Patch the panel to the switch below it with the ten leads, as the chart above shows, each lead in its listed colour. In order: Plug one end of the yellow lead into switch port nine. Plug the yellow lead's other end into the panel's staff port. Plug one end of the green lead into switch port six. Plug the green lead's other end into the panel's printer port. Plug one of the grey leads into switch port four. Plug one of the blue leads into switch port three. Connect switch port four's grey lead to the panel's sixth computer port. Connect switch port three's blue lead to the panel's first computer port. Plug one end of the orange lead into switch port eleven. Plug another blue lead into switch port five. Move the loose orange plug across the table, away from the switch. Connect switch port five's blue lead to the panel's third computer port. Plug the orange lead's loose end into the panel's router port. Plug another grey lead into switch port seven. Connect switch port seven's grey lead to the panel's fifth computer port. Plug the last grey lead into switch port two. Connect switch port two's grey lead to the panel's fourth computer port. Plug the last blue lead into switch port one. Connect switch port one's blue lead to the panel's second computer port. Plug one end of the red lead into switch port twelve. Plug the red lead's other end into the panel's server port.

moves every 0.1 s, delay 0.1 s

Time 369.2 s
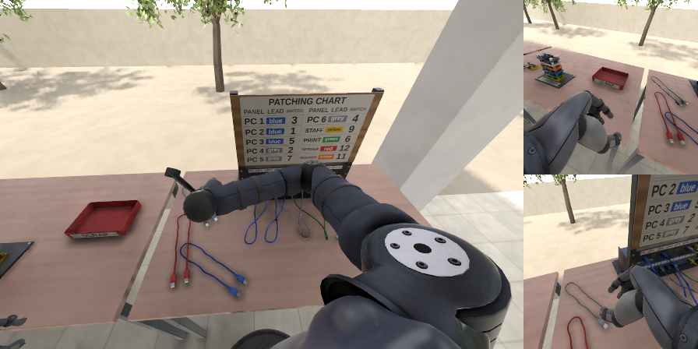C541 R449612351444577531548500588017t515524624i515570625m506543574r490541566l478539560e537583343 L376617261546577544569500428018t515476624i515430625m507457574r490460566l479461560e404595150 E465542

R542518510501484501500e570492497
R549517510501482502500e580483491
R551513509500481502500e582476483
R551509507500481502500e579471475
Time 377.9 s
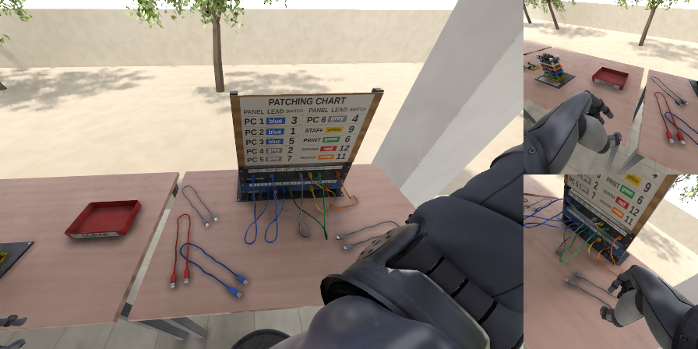C541 R621622323481598501463492593016t515525624i515569625m506543574r490541566l478539560e606509298 L376617261546577544569500428018t515476624i515430625m507457574r490460566l479461560e403595150 E465542

R517509496498497480500
R517507493497496480500
R517506489495496479500
R516505486493496479500
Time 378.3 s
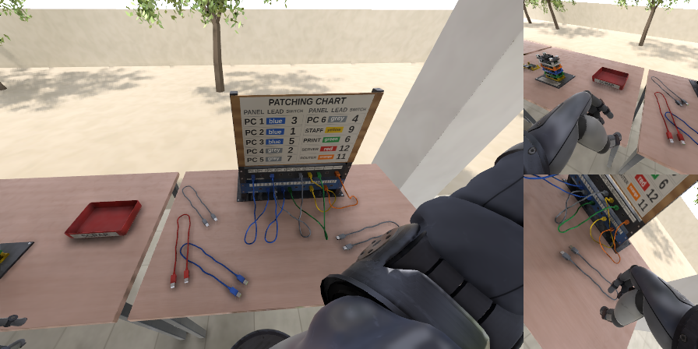C541 R629626320512599498458507591016t515525624i515569625m506543574r490541566l478539560e605506297 L376617261546577544569500428018t515476624i515430625m507457574r490460566l479461560e403595149 E465542

R516504483490495480500
R515503481488494481500
R515501479485493482500
R516499479483493483500
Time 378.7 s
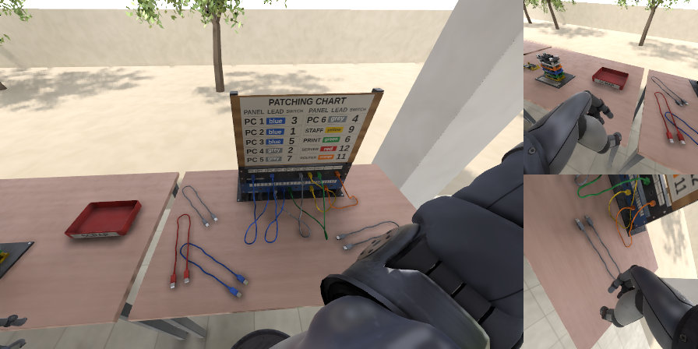C541 R638627312541590485457534584016t515525624i515569625m506543574r490541566l478539560e603502295 L376617261546577544569500428018t515476624i515430625m507457574r490460566l479461560e404595149 E465542

R518497481481494484500
R520495486480495485500
R523493493479497485500
R525492500479498484500e494507519
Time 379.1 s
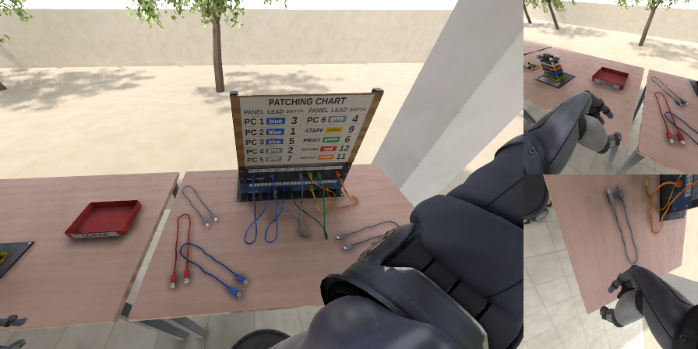C541 R647625304563570466463565566016t515525624i515569625m506543574r490541566l478539560e601501297 L376617261546577544569500428018t515476624i515430625m507457574r490460566l479461560e404595150 E465542

R524491505479500485500e499510515
R520490507480502486500
R517489507480504486500
R510489508480505487500e496518524
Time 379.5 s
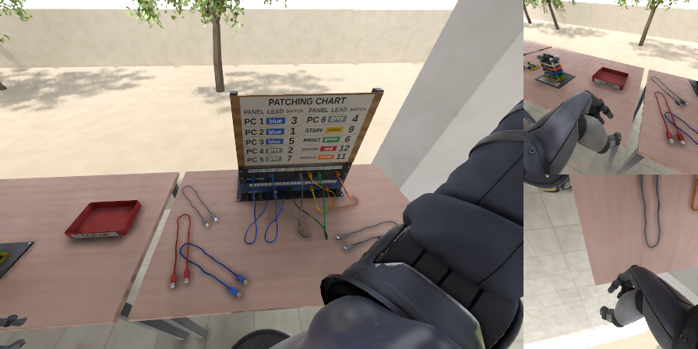C541 R657620306575541448481589542016t515525624i515569625m506543574r490541566l478539560e598505306 L376617261546577544569500428018t515476624i515430625m507457574r490460566l479461560e403595150 E465542

R501491508480506489500e495519524
R487496509481508492500e497521522
R468506513484510497500e500522518
R446517517490511503500e502521513
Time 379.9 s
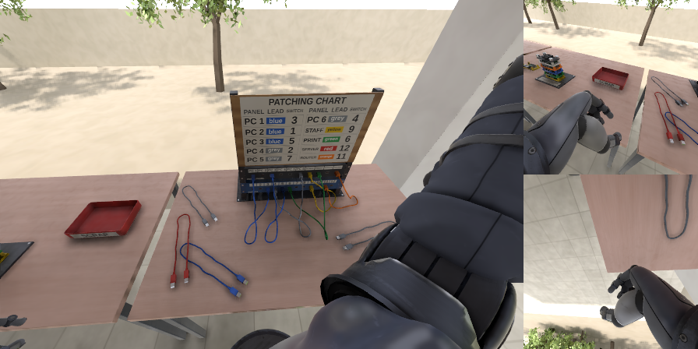C541 R654616309573513432497599516016t515525624i515569625m506543574r490541566l478539560e597513316 L376617261546577544569500428018t515476624i515430625m507457574r490460566l479461560e403595149 E465542

R428523519495511509500e504518508
R418522519498510512500e505516505
R414515518498510512500e505516504
R415506516497509513500e505516503
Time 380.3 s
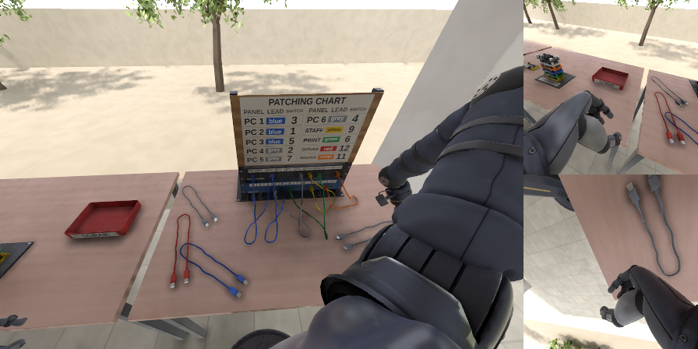C541 R622625316559516421486599509016t515525624i515569625m506543574r490541566l478539560e598521320 L376617261546577544569500428018t515476624i515430625m507457574r490460566l479461560e403595149 E465542

R418498513496506514500e505516503
R425494508493500517500e506519503
R437494502491491521500e506524504
R449497497489483527500e506528504
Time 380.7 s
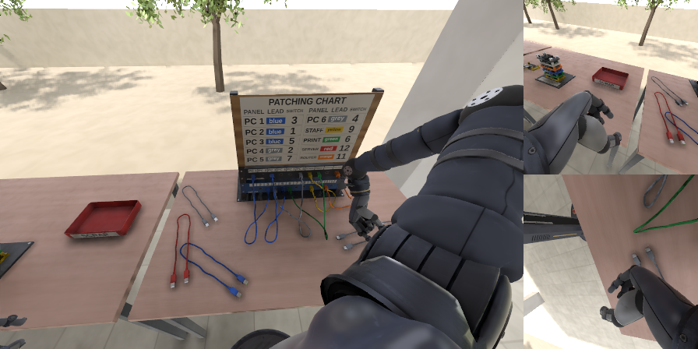C541 R587624321553521418464593501016t515525624i515569625m506543574r490541566l478539560e600529322 L376617261546577544569500428018t515476624i515430625m507457574r490460566l479461560e403595149 E465542

R459500494489477531500e507530502
R466501494490475533500e508530499
R471500495492475534500e508530497
R476499496494477534500e511530493
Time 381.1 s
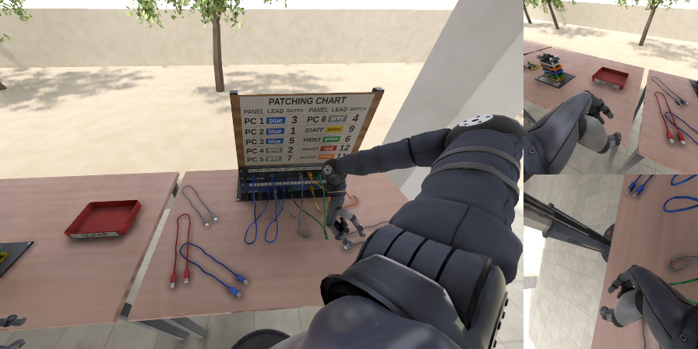C541 R571624319566537434432566468016t515525624i515569625m506543574r490541566l478539560e603541323 L376617261546577544569500428018t515476624i515430625m507457574r490460566l479461560e403594149 E465542

R480497497495478533500e512528491
R484495498497480532500e511527487
R487493499498482531500e513527485
R490491499500485529500e513525481
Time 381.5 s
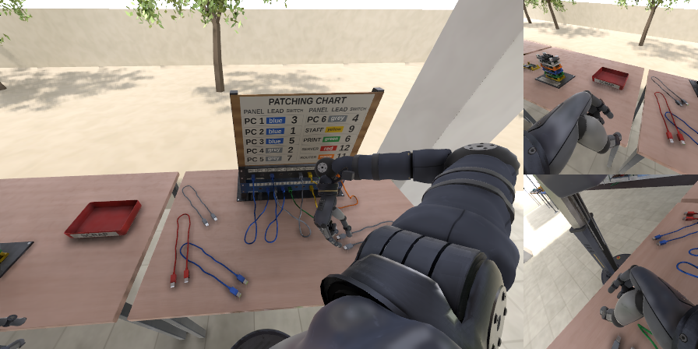C541 R562624318559565452424525441016t515525624i515569625m506543574r490541566l478539560e608554319 L376617261546577544569500428018t515476624i515430625m507457574r490460566l479461560e403595149 E465542

R493491497501489527500e514523477
R496488498503492525500e514524473
R500486498505494523500e513521471
R505486498506495521500e512517470
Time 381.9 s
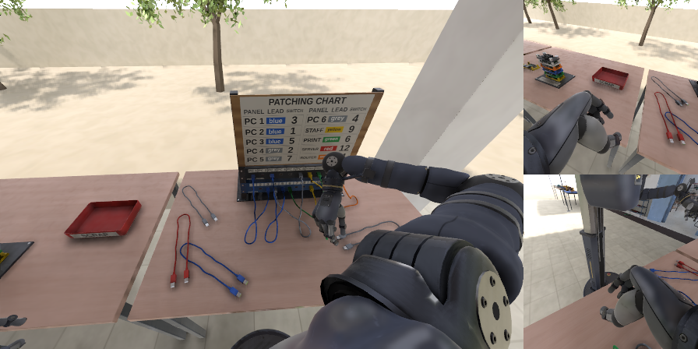C541 R558620318535586463430498429016t515525624i515569625m506543574r490541566l478539560e614565309 L376617261546577544569500428018t515476624i515430625m507457574r490460566l479461560e404595149 E465542

R509486498507495519500e511515469
R513485498508496517500e510513468
R516484497509497514500e509510467
R519485496509498512500e508508466
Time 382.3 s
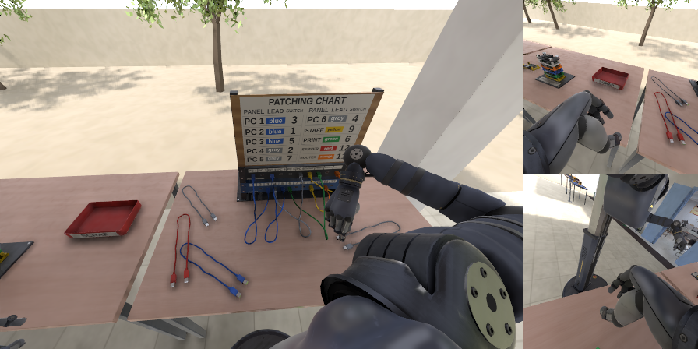C541 R562614318511596475437487423016t515525624i515569625m506543574r490541566l478539560e619572294 L376617261546577544569500428018t515476624i515430625m507457574r490460566l479461560e403594149 E465542

R523486496509503509500e507507463
R527487499509513504500e505509460
R529490503506526499500e501513460
R529495505500538496500e497517463
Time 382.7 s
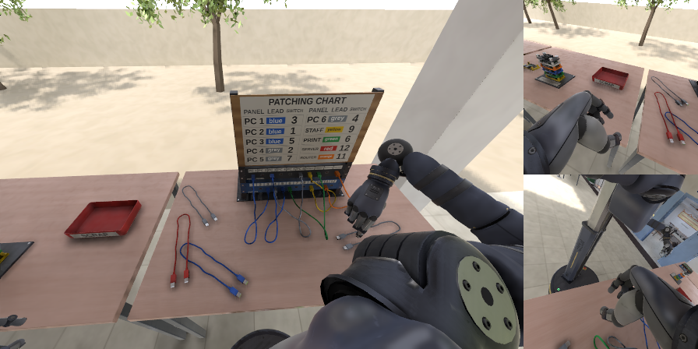C541 R572608317498599488429491430016t515525624i515569625m506543574r490541566l478539560e623576278 L376617261546577544569500428018t515476624i515430625m507457574r490460566l479461560e403595149 E465542

R527499506495543495500e494519468
R524501505492542497500e492519473
R522502504491539499500e492516476
R521503502490537500500e491515478
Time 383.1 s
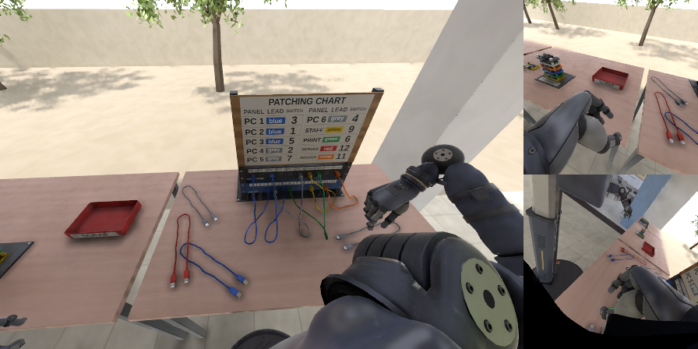C541 R584607319494598482401492486016t515525624i515569625m506543574r490541566l478539560e620584263 L376617261546577544569500428018t515476624i515430625m507457574r490460566l479461560e403595149 E465542

R521504500490535502500e490515479
R519505499490532503500e489515480
R518505498490530504500e489514482
R518505497490529505500e489513483
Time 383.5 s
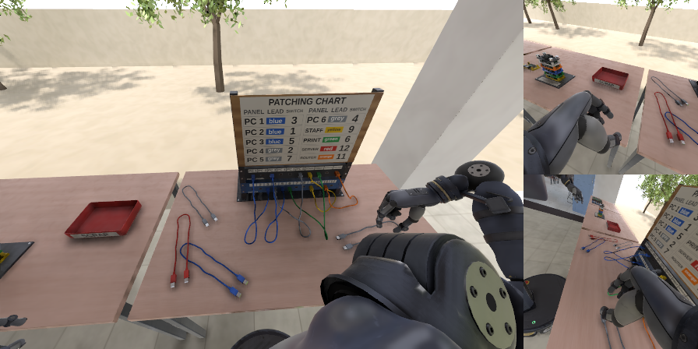C541 R592609319479594473408491538016t515525624i515569625m506543574r490541566l478539560e616590254 L376617261546577544569500428018t515476624i515430625m507457574r490460566l479461560e403595150 E465542

R517505496490527505500e490512484
R515505495490524505500e490510486
R514505495491522506500e490510488
R513506496492520506500e490509489
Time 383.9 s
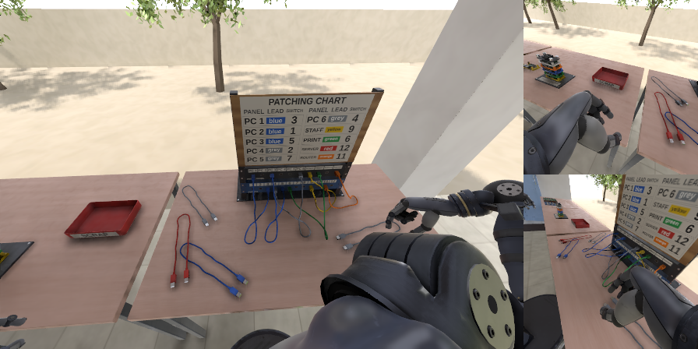C541 R598611317460587471431492572016t515525624i515569625m506543574r490541566l478539560e612596247 L376617261546577544569500428018t515476624i515430625m507457574r490460566l479461560e403595150 E465542

R512506496493518506500e491508490
R510505495494516505500e492507491
R509505495494513505500e492506492
R508504496495511505500e494504494
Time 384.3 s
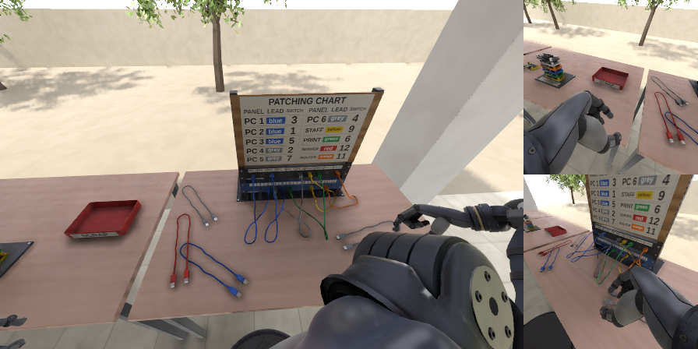C541 R603613316446580475453496588016t515525624i515569625m506543574r490541566l478539560e608599242 L376617261546577544569500428018t515476624i515430625m507457574r490460566l479461560e403595149 E465542

R507503497496510504500e495504495
R505503497497508503500e495504496
R503502498497506502500e496502497
R502502499498504501500
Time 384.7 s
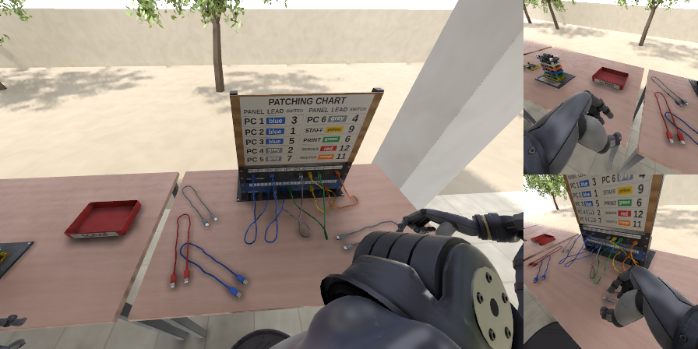C541 R605614314438575478466499594016t515525624i515569625m506543574r490541566l478539560e605601240 L376617261546577544569500428018t515476624i515430625m507457574r490460566l479461560e403595149 E465542

hold
hold
hold
R495510509500500501500
R489521519
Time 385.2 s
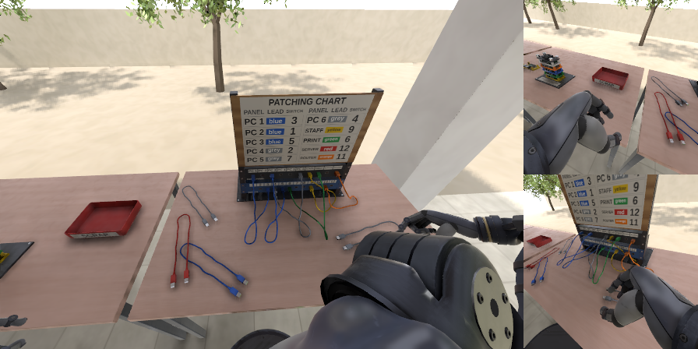C541 R606615314437575479469500595016t515525624i515569625m506543574r490541566l478539560e604602239 L376617261546577544569500428018t515476624i515430625m507457574r490460566l479461560e404595149 E465542

R484528527499500501500
R481532531499499501500
R481534531500499501500
R483534531500500501500
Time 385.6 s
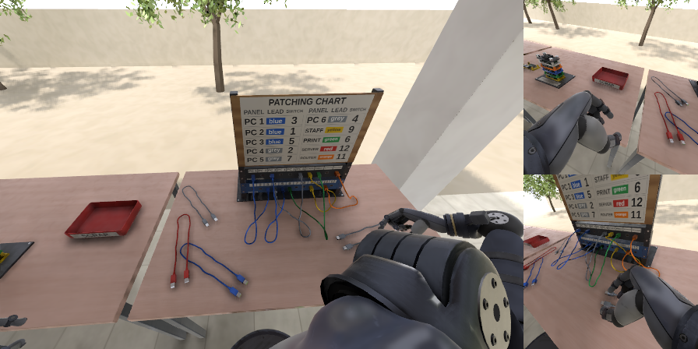C541 R599626325435573478468500595016t515525624i515569625m506543574r490541566l478539560e603607246 L376617261546577544569500428018t515476624i515430625m507457574r490460566l479461560e404595149 E465542

R485535530
R486537528
R487537521
R488535513
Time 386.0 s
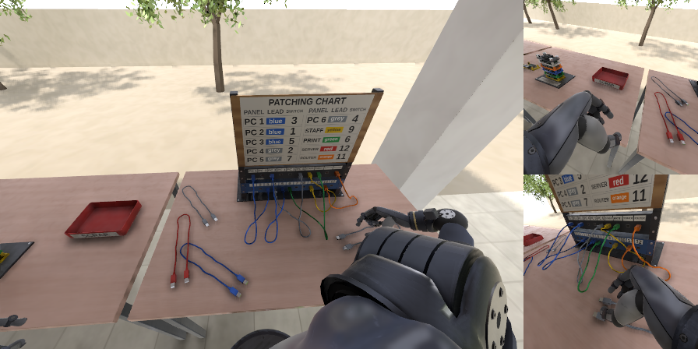C541 R592642338434572477468500595016t515525624i515569625m506543574r490541566l478539560e599613256 L376617261546577544569500428018t515476624i515430625m507457574r490460566l479461560e404595149 E465542

R491527506
R494517501500500500500
R497508500
R499502500
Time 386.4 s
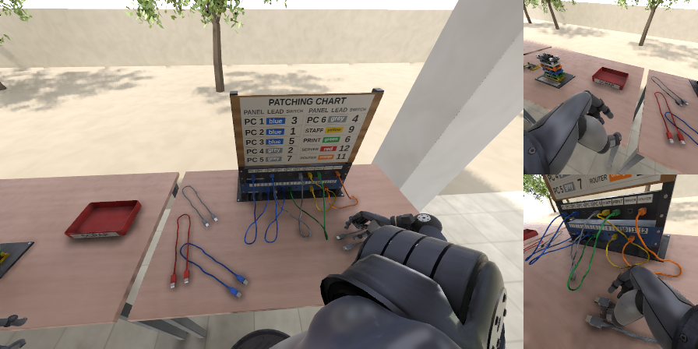C541 R588654341434572477468500595016t515525624i515569625m506543574r490541566l478539560e596616259 L376617261546577544569500428018t515476624i515430625m507457574r490460566l479461560e404595149 E465542

hold
hold
R493508501
R487517503
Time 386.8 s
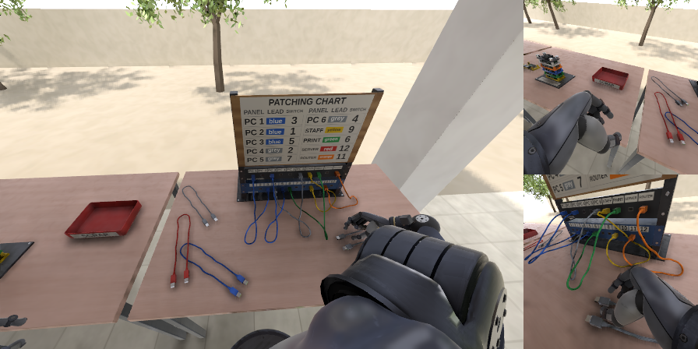C541 R587655341434572477468500595016t515525624i515569625m506543574r490541566l478539560e596617259 L376617261546577544569500428018t515476624i515430625m507457574r490460566l479461560e403595149 E465542

R490519502
R496516500
R499509499
hold
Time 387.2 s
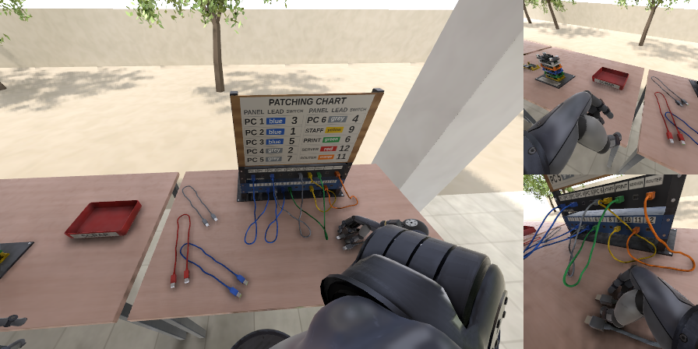C541 R583662342434572477468500595016t515525624i515569625m506543574r490541566l478539560e593619260 L376617261546577544569500428018t515476624i515430625m507457574r490460566l479461560e404595149 E465542

Rt500499500
hold
Rt500504500i500497500
Ri500496500
Rt500505500
Rt499505500i500496500
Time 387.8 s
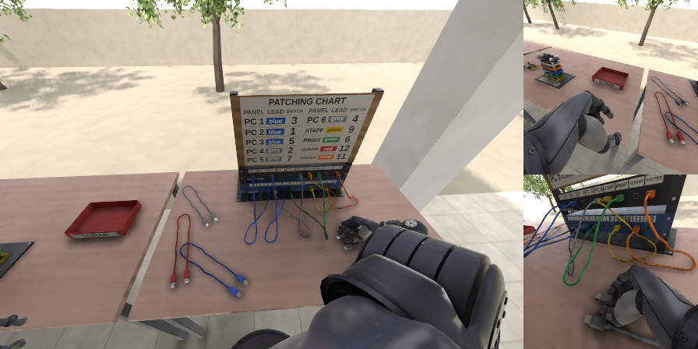C541 R583662342434572477468500595013t516527624i515567625m506543574r490541566l478539560e592619260 L376617261546577544569500428018t515476624i515430625m507457574r490460566l479461560e404595149 E465542

Rt499504500i500496500
Rt499504500i500496500
Rt499505500i500496500
Rt499505500i500496500
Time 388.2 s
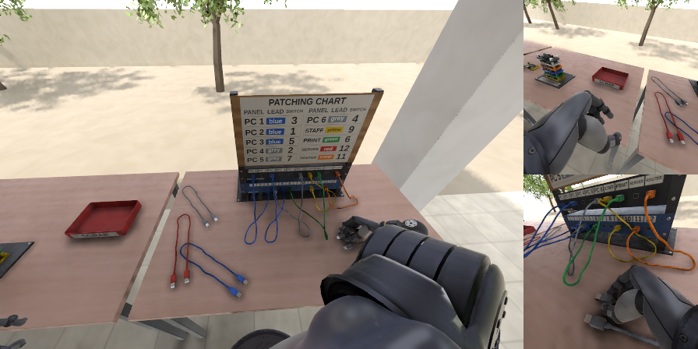C541 R583662342434572477468500595006t516532625i516563625m506543574r490541566l478539560e592619260 L376617261546577544569500428018t515476624i515430625m507457574r490460566l479461560e404595150 E465542

Rt499501500i500499500
Rt500507498i501493498m500500499r500500499l501500499
Rt501514495i502487495m500500497r500500497l501500497
Rt500511496i501490497
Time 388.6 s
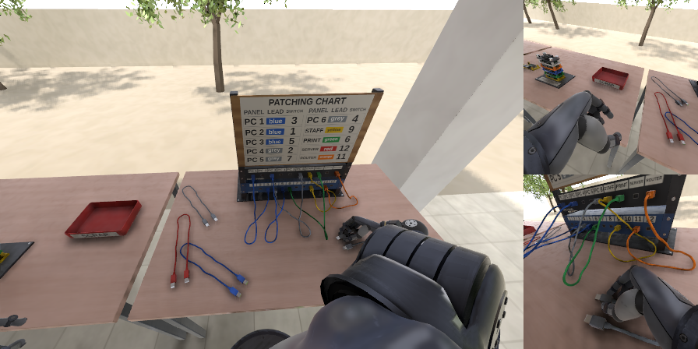C541 R584662342434572477468500595003t516534625i516561625m506543574r490541565l479539559e593619260 L376617261546577544569500428018t515476624i515430625m507457574r490460566l479461560e404595149 E465542

Rt500508497i501493498m500500497r500500497l501500497
Rm500500497r500500497l501501497
Rm500500497
Rm500500497r500500497l500500498
Rm500500497l500500498
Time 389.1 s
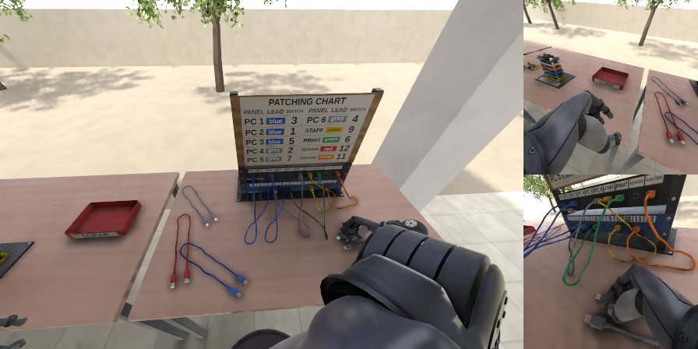C541 R583662342434572477468500595003t516534624i515561625m507544569r490541561l479540555e592619260 L376617261546577544569500428018t515476624i515430625m507457574r490460566l479461560e404595149 E465542

Rm500500497r500501497l500500498
hold
R500498500m500500497l500501499
R499488501r499501498l500501499
R498474501
